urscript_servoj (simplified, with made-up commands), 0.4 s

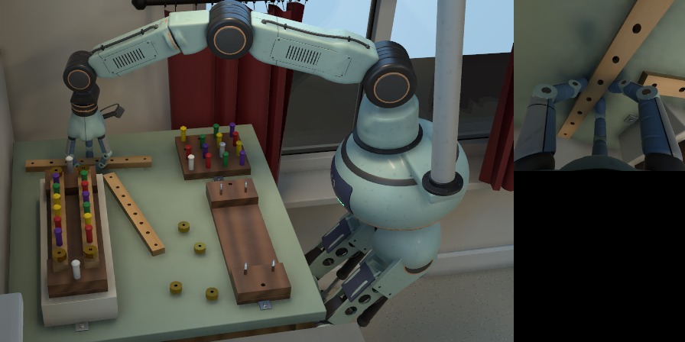R joints 11 60 47 2 64 -97, 645 -131 18, 0 0 -100, 8 100 0, 31, tips 0 -28 146, 18 12 144, -17 12 145. Torso joints 242. Base. Camera 659 1476 1155, -21 -78 -59, -97 22 5
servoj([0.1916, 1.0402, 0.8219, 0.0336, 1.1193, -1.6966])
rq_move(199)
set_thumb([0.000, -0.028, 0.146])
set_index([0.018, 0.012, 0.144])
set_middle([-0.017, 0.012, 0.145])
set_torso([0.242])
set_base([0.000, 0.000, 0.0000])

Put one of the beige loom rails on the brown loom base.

servoj([0.1918, 1.0331, 0.8240, 0.0334, 1.1239, -1.6965])
rq_move(226)
set_thumb([0.000, -0.020, 0.144])
set_index([0.016, 0.008, 0.144])
set_middle([-0.014, 0.007, 0.144])
